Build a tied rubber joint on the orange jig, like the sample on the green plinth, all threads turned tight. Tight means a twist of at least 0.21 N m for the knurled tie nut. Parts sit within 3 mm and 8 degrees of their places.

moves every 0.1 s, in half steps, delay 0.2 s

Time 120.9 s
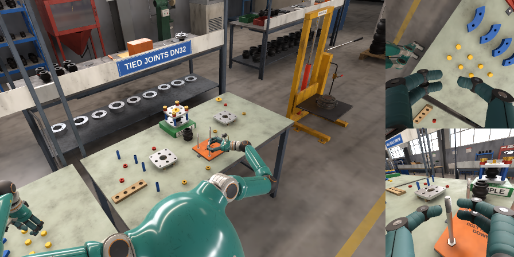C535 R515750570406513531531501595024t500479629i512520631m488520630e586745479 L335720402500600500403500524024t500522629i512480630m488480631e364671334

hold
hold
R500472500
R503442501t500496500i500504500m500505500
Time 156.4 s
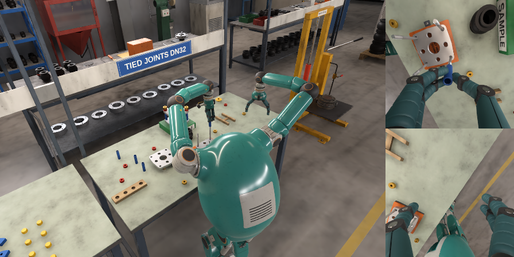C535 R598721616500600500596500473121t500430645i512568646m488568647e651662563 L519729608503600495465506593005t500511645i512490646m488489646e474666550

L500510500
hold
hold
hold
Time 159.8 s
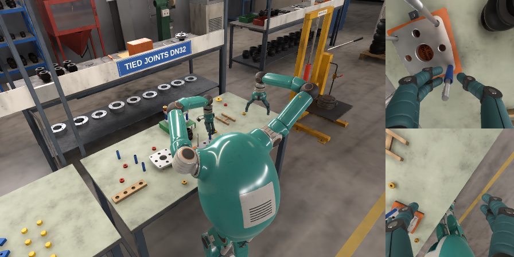C535 R598721616500600500596500473121t500430645i512568646m488568647e651662563 L518751607503600494465507593026t500522645i512479646m488479646e471678554

L472448511501512502500t500524500i500475500m500475500
L464474513503516501500m500482500
L459492513503518501500i500489500
L458498514503518501500
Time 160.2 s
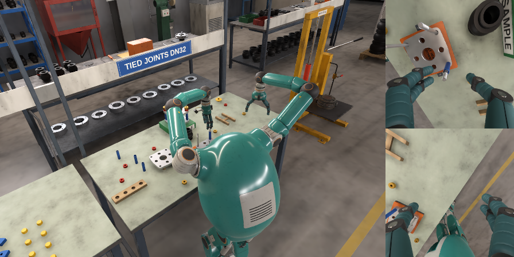C535 R598721616500600500596500473121t500430645i512568646m488568647e651662563 L514738609502600495471506596070t500544646i512458647m488457647e470672552

L461504512503518501500
L461508512503516501500m500499500
L462514514503516501500
L462514514503516501500
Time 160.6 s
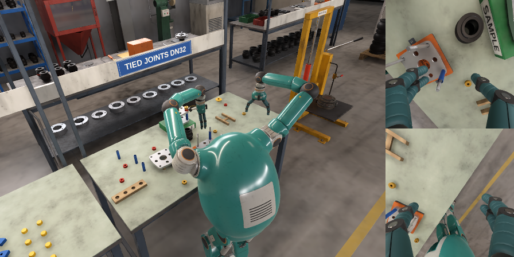C535 R598721616500600500596500473121t500430645i512568646m488568647e651662563 L505738612502600496485504599082t500550646i512451647m488451647e466673551

L462514514503518501500
L461514512504518503500
L463514511503516501500
L464512513503516501500
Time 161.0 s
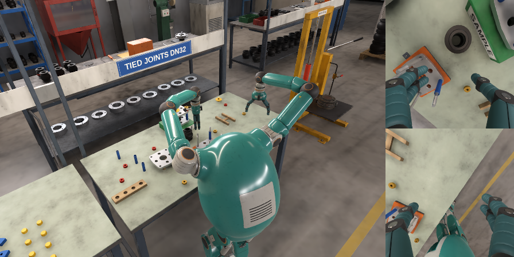C535 R598721616500600500596500473121t500430645i512568646m488568647e651662563 L497741615501600498497502600082t500550646i512451647m488451647e462675551

L466512512503514501500
L473510508503512501500
L482506505500508500500
L493502504500504500500
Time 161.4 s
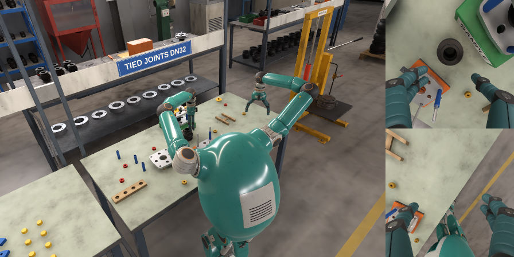C535 R598721616500600500596500473121t500430645i512568646m488568647e651662563 L490744617500600500509500600082t500550646i512451647m488451647e458678550

hold
L500500500
hold
hold
hold
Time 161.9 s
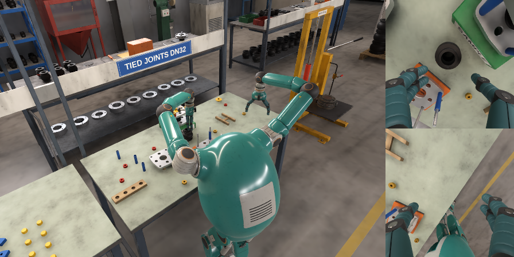C535 R598721616500600500596500473121t500430645i512568646m488568647e651662563 L488744618501600500512500599082t500550646i512451647m488451647e458679550

L484514500
L468528500
L466536501e485512497
L475534500
L488530500
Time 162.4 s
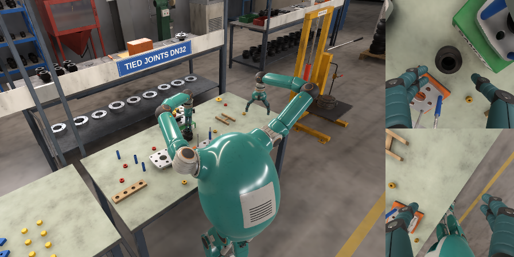C535 R598721616500600500596500473121t500430645i512568646m488568647e651662563 L485747618500600500511500599082t500550646i512451647m488451647e455680550

L496528500
L500526500
L500522500
L502514499
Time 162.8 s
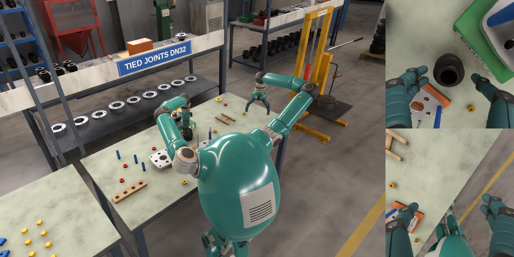C535 R598721616500600500596500473121t500430645i512568646m488568647e651662563 L481754618501600500511500599082t500550646i512451647m488451647e454683550

hold
L500500500
Lt500496500i500504500m500504500
Lt500495500i500505500m500505500
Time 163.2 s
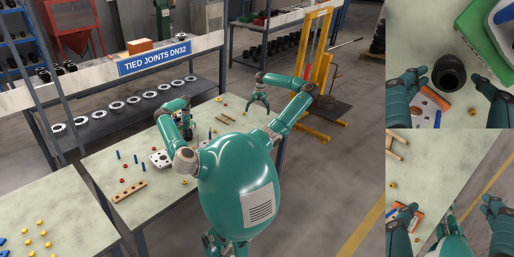C535 R598721616500600500596500473121t500430645i512568646m488568647e651662563 L481757618500600500511500599082t500550646i512451647m488451647e454685550

hold
Li500505500m500505500
Li500505500m500505500
Lt500499500i500505500m500505500
Lt500497500i500505500m500505500
Lt500495500i500505500m500505500
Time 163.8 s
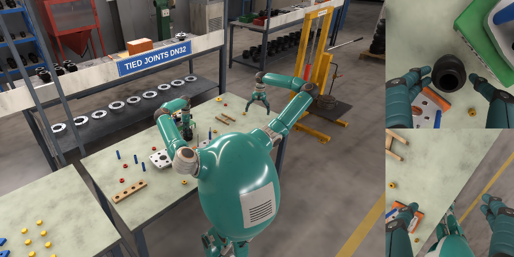C535 R598721616500600500596500473121t500430645i512568646m488568647e651662563 L481757618501600500511500599070t500545646i512458647m488459647e454685550

Li500505500m500499500
Lt500495500i500505500m500499500
Lt500499500i500501500m500502500
Lt500495500i500504500m500505500
Lm500506499
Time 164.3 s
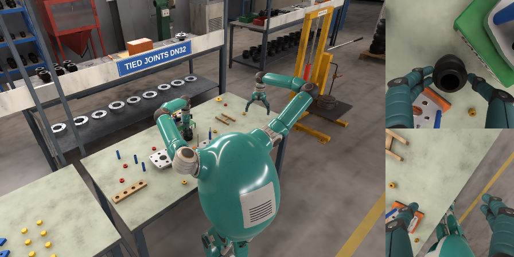C535 R598721616500600500596500473121t500430645i512568646m488568647e651662563 L481757618501600500511500599063t500541646i512462647m488461647e454685550

Lt500494499i500505499
Lt500494499i500506499m500505499
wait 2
L503474498500502500500
L510446492500506500500
L526426481500514500500
L541424466500524500500
